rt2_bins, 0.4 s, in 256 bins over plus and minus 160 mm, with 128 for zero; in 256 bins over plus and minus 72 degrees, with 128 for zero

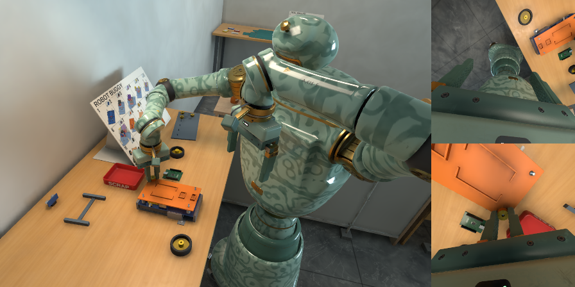R 443 -227 79, 0 -1 -100, 100 2 0, 20. L 334 102 350, 0 0 -100, 0 -100 0, 110. Base. Camera 682 445 728, -49 -66 -57, -84 54 9

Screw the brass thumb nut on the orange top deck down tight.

0 128 128 128 128 128 40 227 128 128 128 128 128 128 0 128 128 128
